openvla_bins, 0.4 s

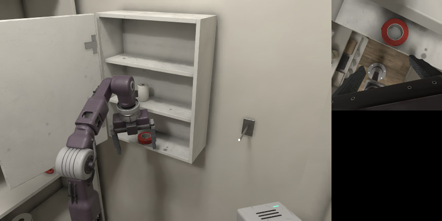R -102 128 876, 7 78 62, 99 -14 7, 110. Camera 515, 1 -90 -43

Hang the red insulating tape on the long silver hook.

131 107 138 172 163 145 255
